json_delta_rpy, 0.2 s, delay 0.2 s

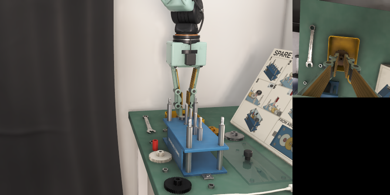R 851 -661 53, -1 0 -100, -1 -100 0, 18. Base. Camera -143 -348 370, 95 -17 -25, -18 -98 0

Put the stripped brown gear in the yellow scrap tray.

{"arm": {"position": {"x": 0.3, "y": 0.0, "z": -3.2}, "rotation": {"roll": 0.1, "pitch": -0.3, "yaw": 0.0}, "grip": 0.17}}
